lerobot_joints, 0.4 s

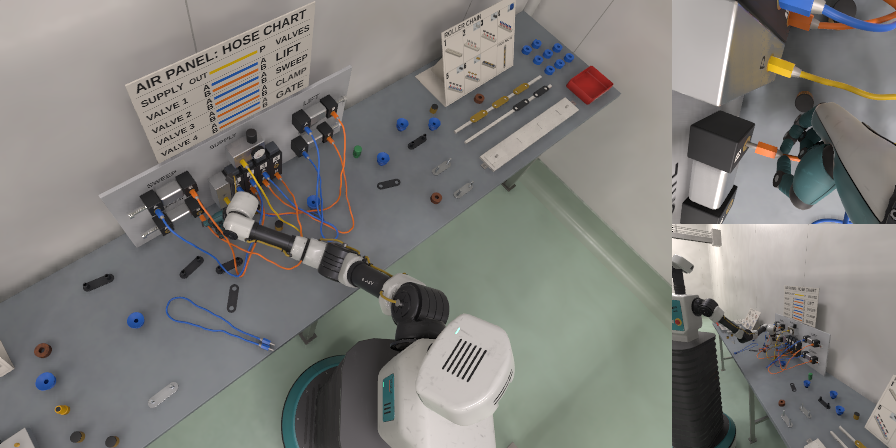R joints 28 33 64 33 -69 144, 578 -517 941, 87 20 -46, -39 -32 -87, 0, tips 16 37 107, 19 53 108, 6 45 62, -10 43 56, -22 42 51. Torso joints 463. Base. Camera 288 86 2301, -8 -43 -90, -99 -4 11
{"j1.pos": 27.7, "j2.pos": 32.8, "j3.pos": 64.4, "j4.pos": 33.4, "j5.pos": -68.6, "j6.pos": 144.1, "grip.pos": 0, "thumb_x.pos": 16.3, "thumb_y.pos": 37.1, "thumb_z.pos": 106.7, "index_x.pos": 19.5, "index_y.pos": 53.3, "index_z.pos": 108.4, "middle_x.pos": 6.4, "middle_y.pos": 45.2, "middle_z.pos": 62.2, "ring_x.pos": -10.2, "ring_y.pos": 43.3, "ring_z.pos": 55.7, "little_x.pos": -22.0, "little_y.pos": 41.9, "little_z.pos": 50.7, "t1.pos": 462.6, "forward.pos": 0.0, "left.pos": 0.0, "turn_left.pos": 0.0}

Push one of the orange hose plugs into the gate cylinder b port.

{"j1.pos": 29.3, "j2.pos": 33.2, "j3.pos": 62.9, "j4.pos": 33.6, "j5.pos": -68.8, "j6.pos": 143.1, "grip.pos": 0, "thumb_x.pos": 19.3, "thumb_y.pos": 51.7, "thumb_z.pos": 98.6, "index_x.pos": 21.5, "index_y.pos": 39.2, "index_z.pos": 99.3, "middle_x.pos": 6.4, "middle_y.pos": 44.5, "middle_z.pos": 62.9, "ring_x.pos": -10.3, "ring_y.pos": 43.5, "ring_z.pos": 55.4, "little_x.pos": -21.5, "little_y.pos": 41.6, "little_z.pos": 50.2, "t1.pos": 462.6, "forward.pos": 0.0, "left.pos": -0.1, "turn_left.pos": 0.0}
